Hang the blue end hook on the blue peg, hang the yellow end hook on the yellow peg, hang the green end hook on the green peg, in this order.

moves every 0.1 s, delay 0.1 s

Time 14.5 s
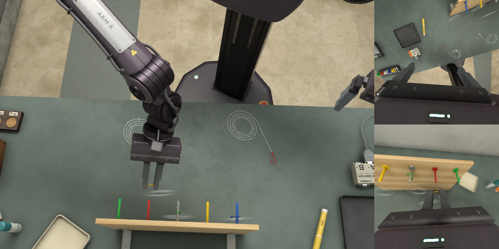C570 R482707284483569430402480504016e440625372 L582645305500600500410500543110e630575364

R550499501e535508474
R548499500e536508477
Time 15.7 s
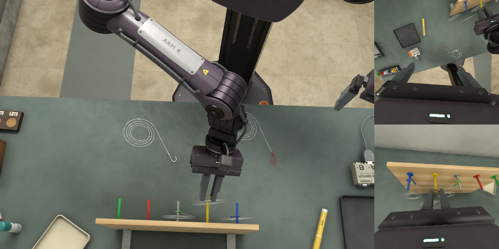C570 R511707277483569430402480504016e461631360 L582644305500600500410500543110e630575364

R499501495
R499501489
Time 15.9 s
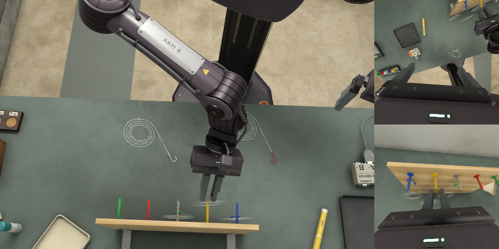C570 R511707277483569430402480504016e461631360 L582644305500600500410500543110e630575364

R499501488e509499497
R499501490e508499497
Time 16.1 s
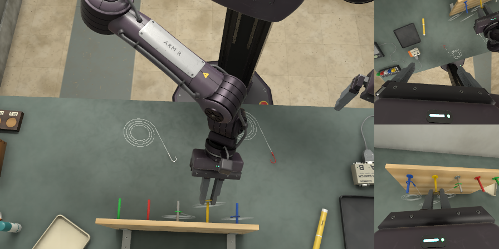C570 R511708274483569430402480504016e463631359 L582644305500600500410500543110e630575364

R499503494
R499505497
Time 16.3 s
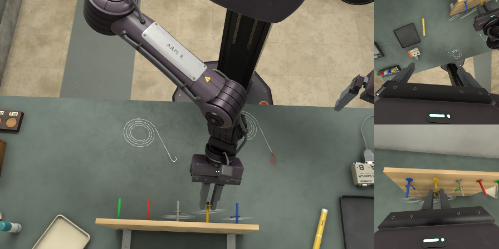C570 R511708272483569430402480504016e464631359 L582645305500600500410500543110e630575365

R498504500
R498502501500501500521
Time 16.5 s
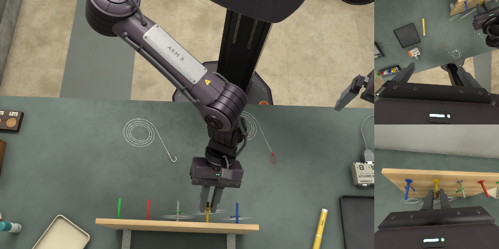C570 R511710271483569430402480504016e464632359 L582644305500600500410500543110e630575365

hold
hold
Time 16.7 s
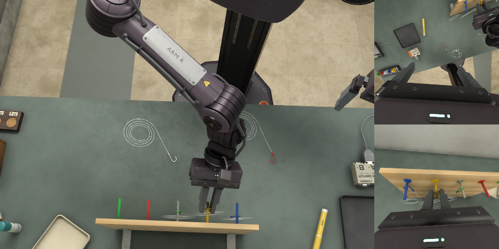C570 R511710271483569430402480504016e464632359 L582644305500600500410500543110e630575365

hold
hold
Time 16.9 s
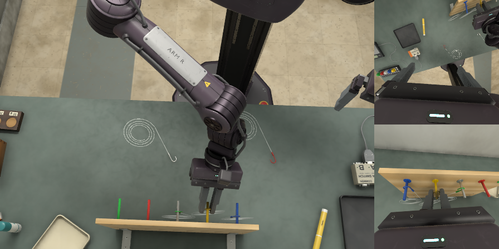C570 R511710271483569430402480504017e464632358 L582644305500600500410500543110e630575365

hold
hold
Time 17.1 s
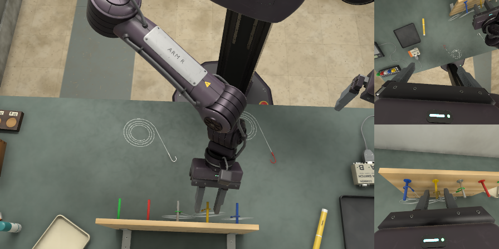C570 R511710271483569430402480504037e464632358 L582644305500600500410500543110e630575365

hold
hold
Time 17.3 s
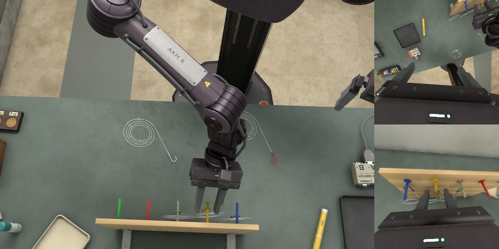C570 R511710271483569430402480504037e464632358 L582644305500600500410500543110e630575365

hold
hold
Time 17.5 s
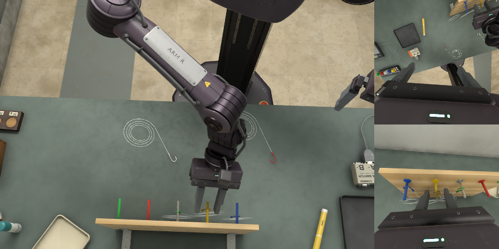C570 R511710271483569430402480504037e464632358 L582645305500600500410500543110e630575365

R502492511500500500503
R503485521500500500505
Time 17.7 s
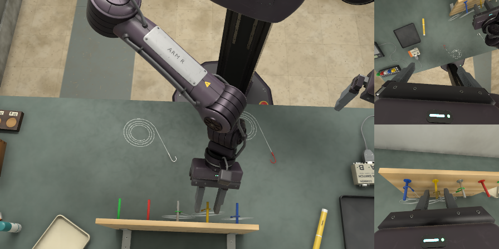C570 R511710271482569430402480505037e464632359 L582645305500600500410500543110e630575365

R501481526
R498482527500500499500
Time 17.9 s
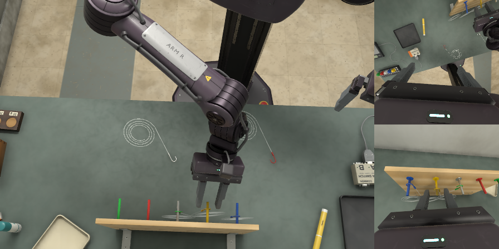C570 R511707275483569430402480504037e462631359 L582645305500600500410500543110e630575365

R493487520499500494500
R489492511499500488500e469497513
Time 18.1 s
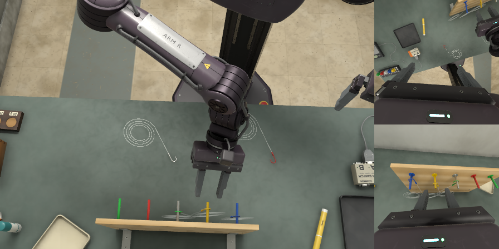C570 R511703282484569430402482504042e456629362 L582644305500600500410500543110e630575365

R484497504500500485500e464499520
R480499502500500483500e461503524
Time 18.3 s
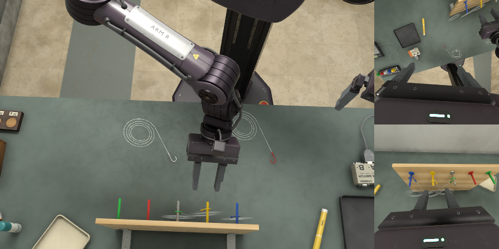C570 R508701283491570429400492504042e448628366 L582644305500600500410500543110e630575364

R479500502499500482500
R479499502499499482500
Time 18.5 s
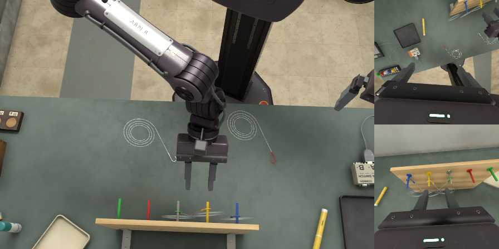C570 R504702283500571429400505505042e439630372 L582645305500600500410500543110e630575364

R480498501499499483500
R482499499499500484500
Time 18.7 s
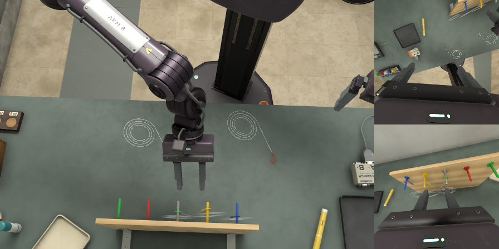C570 R499701283510570429402518504042e432632378 L582644305500600500410500543110e630575364

R485501496499500486500
R488502493499500488500
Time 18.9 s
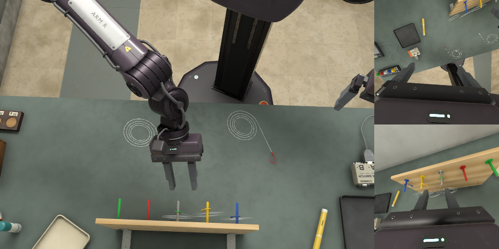C570 R495701283518568428404529504042e428635383 L582644305500600500410500543110e630575364

R493505488e500505500
R496507484500500498500
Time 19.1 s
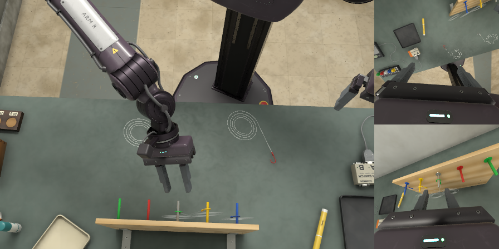C570 R493702280523566428407537504042e428636384 L582644305500600500410500543110e630575364

R500503489
R500501497
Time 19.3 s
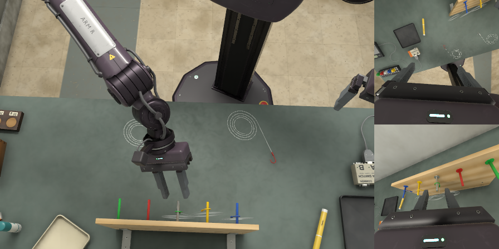C570 R493704276523566428407537504042e429637382 L582645305500600500410500543110e630575364

hold
hold
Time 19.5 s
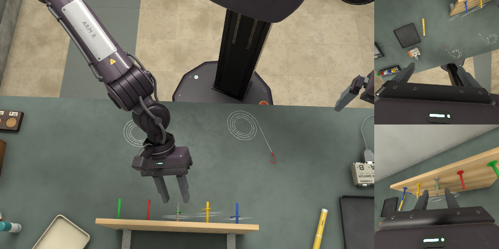C570 R493704276523566428407537504042e429637382 L582645305500600500410500543110e630575365

hold
hold
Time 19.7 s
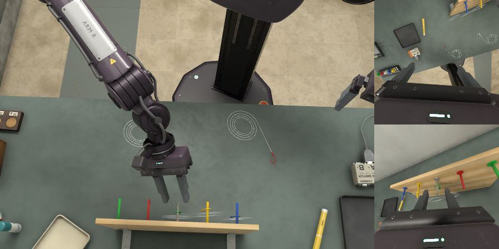C570 R493704276523566428407537504042e429637382 L582644305500600500410500543110e630575365

R501506494500500500497
R503512488
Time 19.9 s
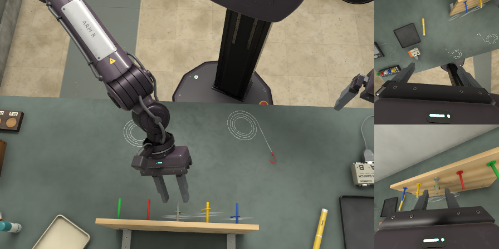C570 R493704276523566428407537504042e429637382 L582644305500600500410500543110e630575364

R504513487
R504511488500500501500
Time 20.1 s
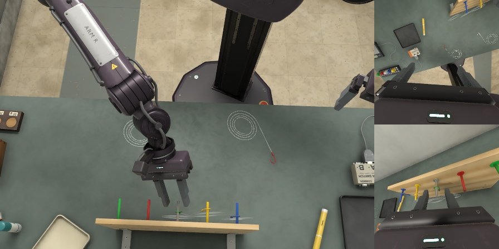C570 R494708272524566428407537504039e432639378 L582644305500600500410500543110e630575364

R503507493
R501504497
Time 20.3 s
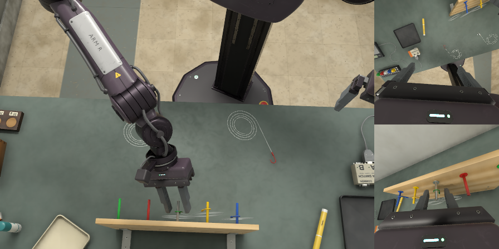C570 R495710270523566429407536504039e434640376 L582645305500600500410500543110e630575365

hold
R499499501500500500497
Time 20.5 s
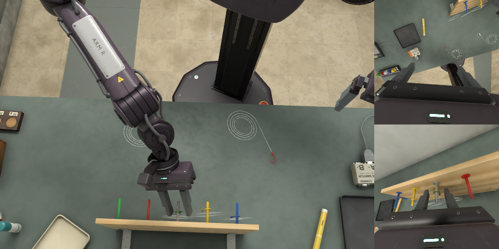C570 R495711269523566429407536504039e435641376 L582645305500600500410500543110e630575365

hold
R500499501
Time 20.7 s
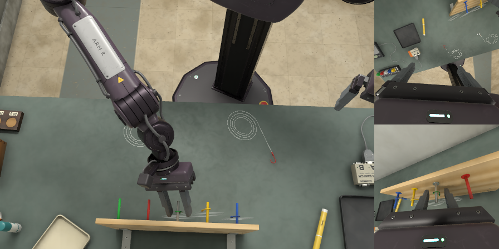C570 R495711269523566429407536504039e435641376 L582644305500600500410500543110e630575365

R500499501499500500462
hold
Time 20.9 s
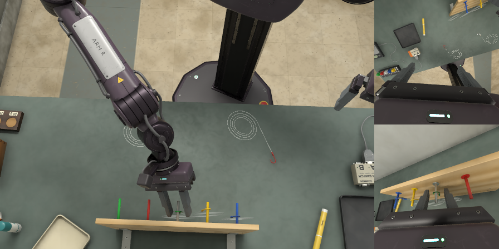C570 R495711269523566428407536504029e435641376 L582644305500600500410500543110e630575365

hold
hold
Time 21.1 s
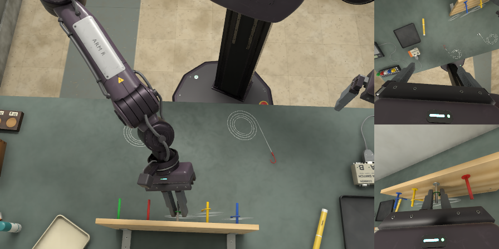C570 R495711269523566428407536503017e435641376 L582645305500600500410500543110e630575365

hold
hold
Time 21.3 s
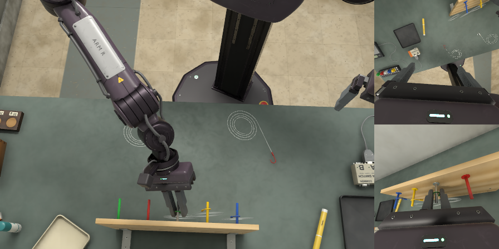C570 R495711269523566428407536503016e435641376 L582644305500600500410500543110e630575365

R499498502501500507500
R498497503501500514500
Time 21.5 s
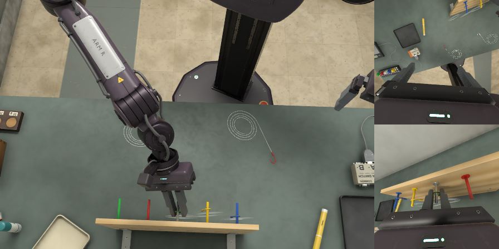C570 R494711269522566428406535504016e435640375 L582644305500600500410500543110e630575365

R499496503500500517500e514484486
R498496505500500517500
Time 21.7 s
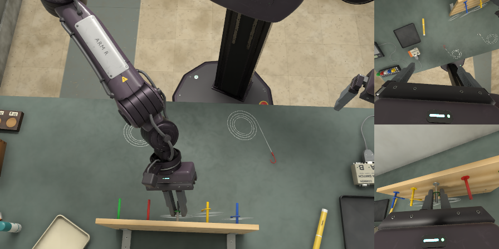C570 R494710269514569429403523504016e438637373 L582645305500600500410500543110e630575365

R498495513501500513500
R499495521501500508500
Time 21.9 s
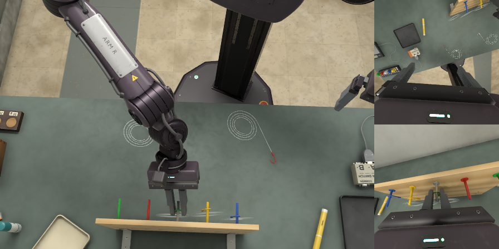C570 R494710270507570429401514503016e439635372 L582645305500600500410500543110e630575365

R498494526500500505500
R497495528500500503500
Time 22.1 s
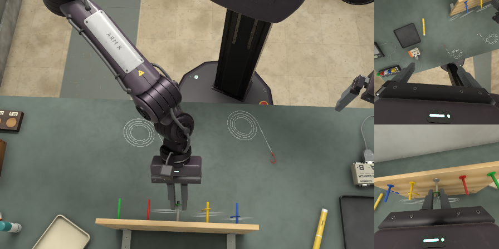C570 R494708275502571429400506503016e438633373 L582645305500600500410500543110e630575365

R490496523e488493510
R480497516500500499500
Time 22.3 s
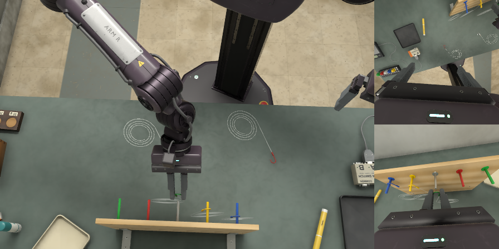C570 R493708281501571429400505503016e435631376 L582644305500600500410500543110e630575364

R467499510500500496500
R456500505500500494500
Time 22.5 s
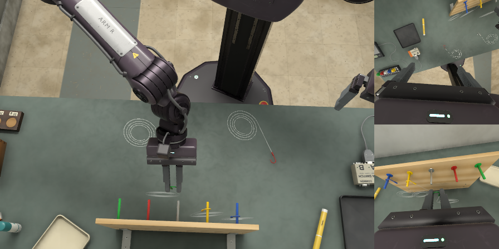C570 R488707284502571429400506503016e430631381 L582645305500600500410500543110e631575364

R451499504499500493500e475501534
R452499504499500493500e480499529
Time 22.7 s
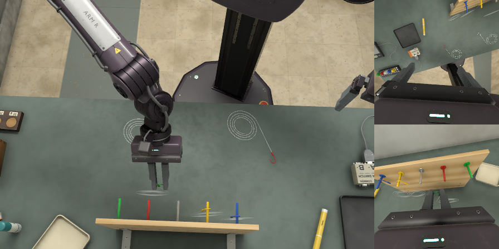C570 R480707284504571429400509504016e427631385 L582645305500600500410500543110e631575364

R459499501500500493500
R467499496500500494500
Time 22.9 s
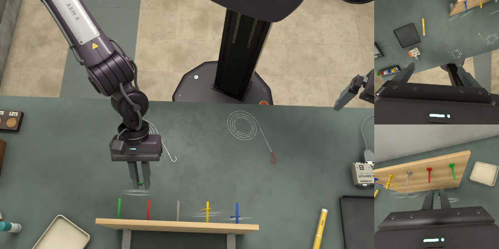C570 R467707285509570429401516504016e421631394 L582645305500600500410500543110e630575365

R479500489
R489501485
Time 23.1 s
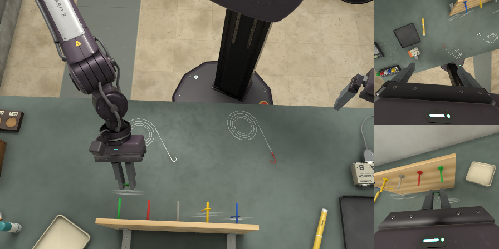C570 R462707284511570429402519503016e420632396 L582644305500600500410500543110e630575365

R497501489
hold
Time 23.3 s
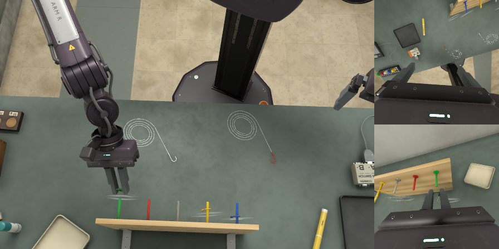C570 R459708280512570429402520503016e421633394 L582644305500600500410500543110e630575365

hold
hold
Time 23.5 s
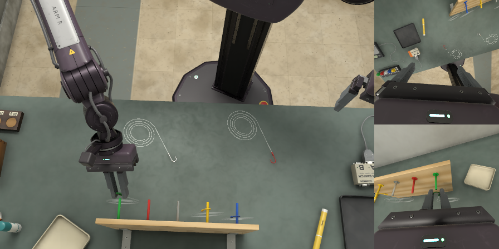C570 R459708279511570429402520503016e421633394 L582645305500600500410500543110e630575365

hold
hold
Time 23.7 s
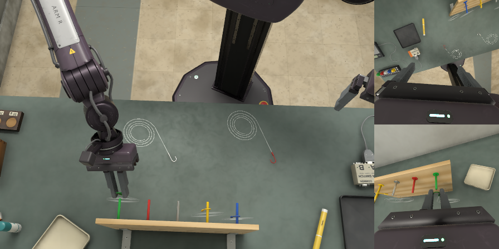C570 R459708280511569429402520504016e421633394 L582644305500600500410500543110e630575365

R499500491
R499501482
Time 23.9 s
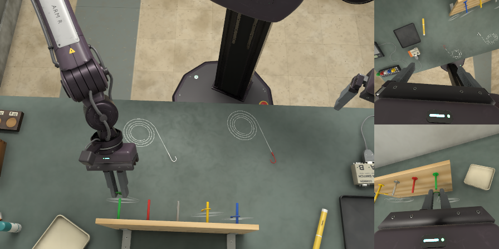C570 R459708279511569429402520504016e422633392 L582644305500600500410500543110e630575365

R500501481
R500502485e510501485
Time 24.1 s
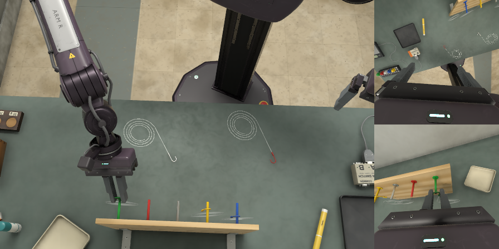C570 R459708274512570429402520503016e424634389 L582644305500600500410500543110e630575365

R500504491
R501505495
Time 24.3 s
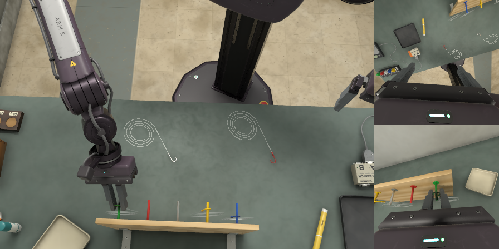C570 R459709271511570429402520503016e425634387 L582644305500600500410500543110e630575364

R500504499
R500502500500500500520
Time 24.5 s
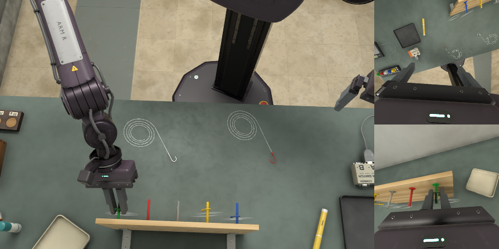C570 R459710270511570429402520503016e426635386 L582644305500600500410500543110e631575364

hold
hold
